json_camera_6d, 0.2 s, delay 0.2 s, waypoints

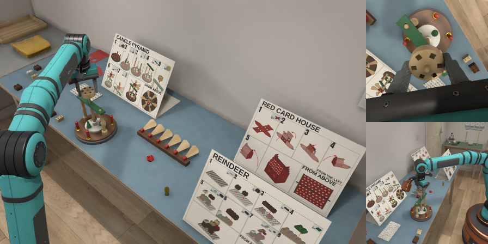R -409 -131 1385, -1 74 68, -92 25 -29, 58. Base. Camera 1081, 1 -73 -68
{"arm": {"position": [-0.409, -0.131, 1.385], "rotation": [0.383, 0.628, -0.677, -0.924, 0.249, -0.291], "gripper": 0.058}, "base": [0.000, 0.000, 0.000]}

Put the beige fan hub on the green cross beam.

{"arm": {"position": [-0.412, -0.127, 1.393], "rotation": [0.382, 0.632, -0.674, -0.924, 0.248, -0.292], "gripper": 0.048}, "base": [0.000, -0.001, 0.000]}
